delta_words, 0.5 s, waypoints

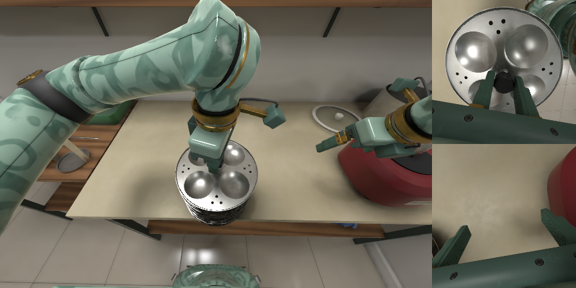R 329 287 230, 1 93 38, 100 0 -1, 110. L 1 266 174, 1 100 0, -34 0 -94, 29. Base. Camera 468, 0 76 64, 100 0 0

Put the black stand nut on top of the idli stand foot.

R right 0 open 1 L left 1 down 1 away 1 cw 45 close 29 B500500500
